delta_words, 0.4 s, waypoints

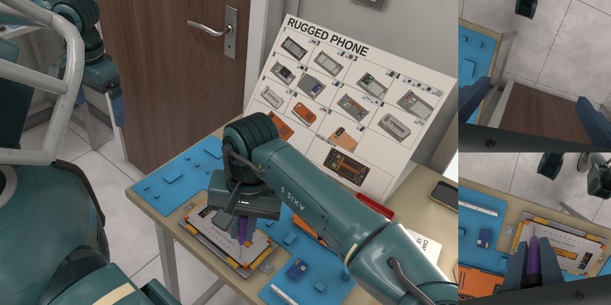R 40 542 388, 0 100 0, -98 0 18, 14. L -259 492 658, -1 100 2, -83 -2 56, 110. Base. Camera 1495, 2 68 73, 100 -3 0

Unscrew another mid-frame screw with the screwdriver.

R up 4 cw 2 close 14 L right 0 B500500500
